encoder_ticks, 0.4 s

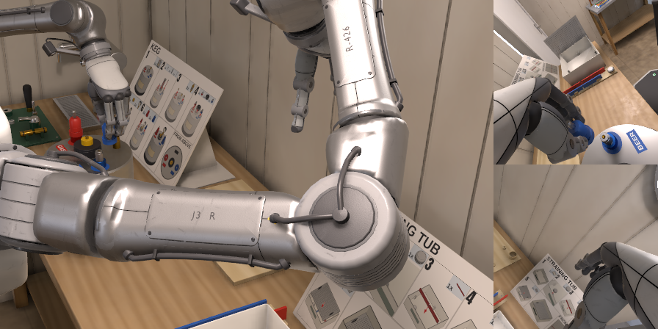R joints 62 86 -16 112 -93 99 -140, 499 -332 539, 0 0 -100, 100 0 0, 104, tips 9 -10 133, 25 112 135, 7 113 135, -11 113 131. L joints 51 73 -39 119 114 -73 -45, 523 244 294, 2 0 -100, 14 99 0, 17, tips 16 -33 134, 25 -67 136, 7 -66 135, -11 -46 60. Torso joints 764. Base. Camera -288 -939 980, 63 61 -48, 70 -71 3
2759,3022,1863,3319,990,3174,460,104,9,-10,133,25,112,135,7,113,135,-11,113,131,2624,2875,1605,3405,3346,1218,1534,17,16,-33,134,25,-67,136,7,-66,135,-11,-46,60,764,0,0,2048

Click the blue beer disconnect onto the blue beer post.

2760,3021,1862,3319,989,3175,460,104,9,-10,133,25,112,135,7,113,135,-11,113,131,2598,2888,1614,3415,3380,1186,1458,2,17,-61,123,23,-51,130,6,-53,129,-11,-45,61,764,0,0,2048
